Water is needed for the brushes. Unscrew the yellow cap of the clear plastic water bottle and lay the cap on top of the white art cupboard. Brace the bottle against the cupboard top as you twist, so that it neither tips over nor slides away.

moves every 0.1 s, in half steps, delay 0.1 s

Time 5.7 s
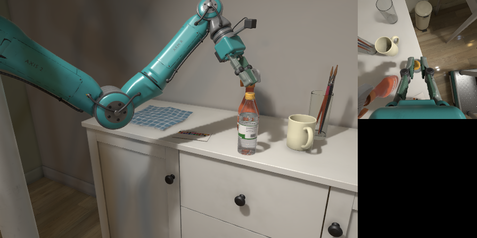C520 R548541442542576451425500434014

R502510501497520497500
R501506498498512499500
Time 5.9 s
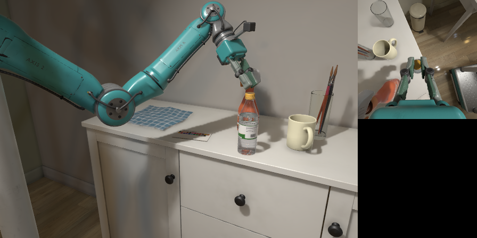C520 R549543443538575446418500442014

hold
R498498499
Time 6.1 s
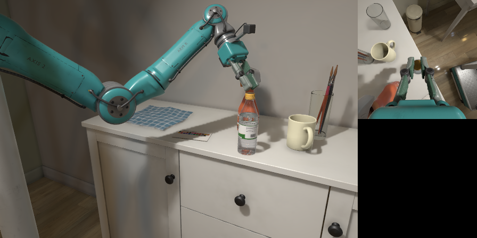C520 R549544442537574444417500444014

hold
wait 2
R498500499
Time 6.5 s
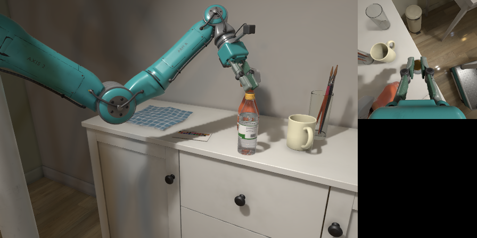C520 R549544442537574444417500444014

R498502499
R498502499
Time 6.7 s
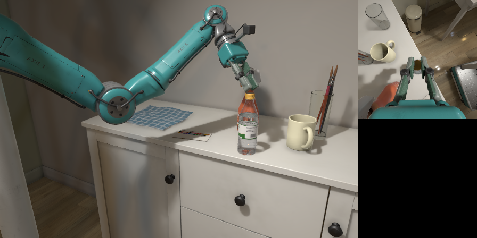C520 R549544442537574444417500444014

R498502499
R498504499
